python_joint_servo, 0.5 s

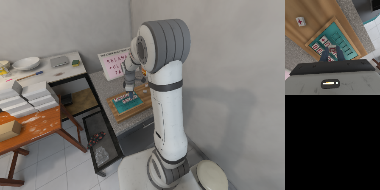R joints -6 17 114 0 49 117, 514 49 104, 0 0 -100, -94 35 0, 25. Torso joints 474. Base. Head -17 46. Camera 1 126 637, 66 -20 -72, -29 -96 0
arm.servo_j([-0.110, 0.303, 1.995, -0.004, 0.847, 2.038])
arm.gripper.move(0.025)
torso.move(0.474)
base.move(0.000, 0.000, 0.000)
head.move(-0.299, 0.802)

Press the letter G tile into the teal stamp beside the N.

arm.servo_j([-0.280, 0.344, 1.982, 0.007, 0.818, 1.603])
arm.gripper.move(0.000)
